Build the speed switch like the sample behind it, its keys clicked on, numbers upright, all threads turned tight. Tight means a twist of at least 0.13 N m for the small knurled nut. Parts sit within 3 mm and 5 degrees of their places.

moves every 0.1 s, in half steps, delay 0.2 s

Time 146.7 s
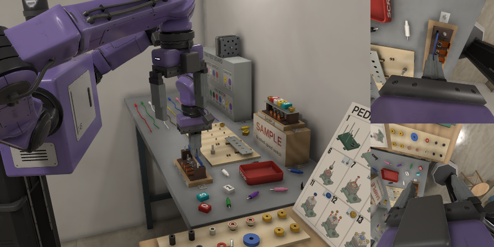C520 R494559432501600500423500436094e432520377 L499620508500600500404500471002e472532580

hold
hold
L499502502
hold
hold
L500502500
L501502498
L501502496
L502502494
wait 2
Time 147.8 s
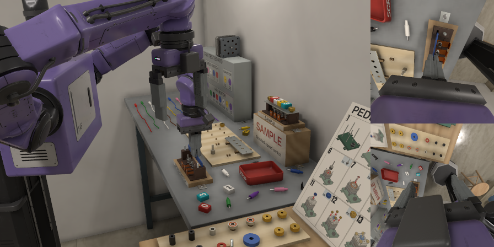C520 R493559432501600500423500436094e432520377 L499620508500600501404500471002e472532580

hold
hold
L503500497
L504500495
hold
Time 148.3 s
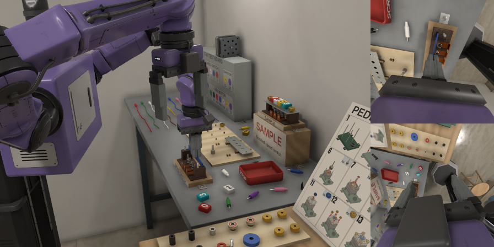C520 R494559432501600500423500436094e432520377 L499620507500600500404500471002e472532580

L501500498
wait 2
L501510498
L501520498
L501520498
